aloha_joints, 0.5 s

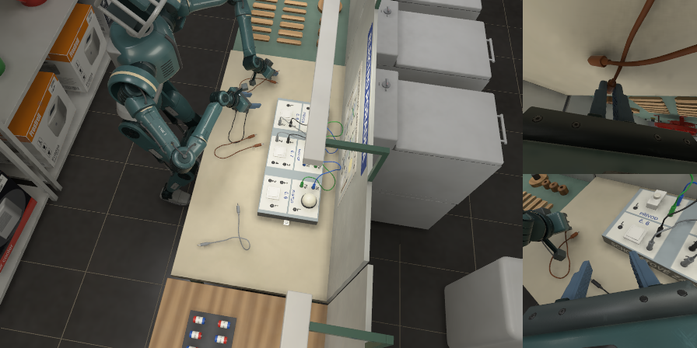R joints 62 40 -79 122 -146 53 45, 468 -9 162, 57 56 -60, 70 -71 0, 60. L joints 90 34 -127 100 -137 77 -47, 524 276 40, 48 48 -73, -73 69 -3, 11. Torso joints 407. Base. Camera 642 -1106 1572, -5 47 -88, 99 16 3
[1.578, 0.599, -2.221, 1.744, -2.394, 1.347, -0.826, 0.10, 1.083, 0.705, -1.372, 2.132, -2.553, 0.921, 0.781, 0.54, 0.407, 0.000, 0.000, 0.000]

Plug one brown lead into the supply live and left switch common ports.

[1.721, 0.718, -1.952, 1.663, -1.784, 1.446, -0.951, 0.00, 1.082, 0.696, -1.372, 2.127, -2.556, 0.925, 0.783, 0.54, 0.407, 0.000, 0.000, 0.000]
